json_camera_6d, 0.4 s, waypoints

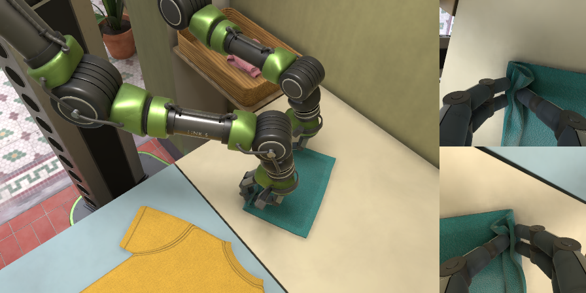R 81 117 849, -34 43 84, -83 -55 -5, 5, tips 0 -13 144, 12 9 146, -12 9 146. L 159 -10 946, -34 43 84, 83 55 5, 8, tips 0 14 144, 12 -11 146, -12 -11 146. Base. Camera 776, 0 -61 -79
{"right": {"position": [0.081, 0.117, 0.849], "rotation": [-0.439, 0.713, -0.547, -0.832, -0.553, -0.053], "gripper": 0.005, "thumb": [0.000, -0.013, 0.144], "index": [0.012, 0.009, 0.146], "middle": [-0.012, 0.009, 0.146]}, "left": {"position": [0.159, -0.010, 0.946], "rotation": [0.439, -0.715, 0.543, 0.833, 0.551, 0.053], "gripper": 0.008, "thumb": [0.000, 0.014, 0.144], "index": [0.012, -0.011, 0.146], "middle": [-0.012, -0.011, 0.146]}, "base": [0.000, 0.000, 0.000]}

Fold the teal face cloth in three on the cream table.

{"right": {"position": [0.081, 0.117, 0.849], "rotation": [-0.439, 0.713, -0.547, -0.832, -0.553, -0.053], "gripper": 0.027, "thumb": [0.000, -0.022, 0.145], "index": [0.012, 0.020, 0.147], "middle": [-0.012, 0.021, 0.146]}, "left": {"position": [0.159, -0.010, 0.946], "rotation": [0.440, -0.715, 0.543, 0.832, 0.552, 0.053], "gripper": 0.026, "thumb": [0.000, 0.022, 0.146], "index": [0.012, -0.021, 0.147], "middle": [-0.012, -0.020, 0.146]}, "base": [0.000, 0.000, 0.000]}
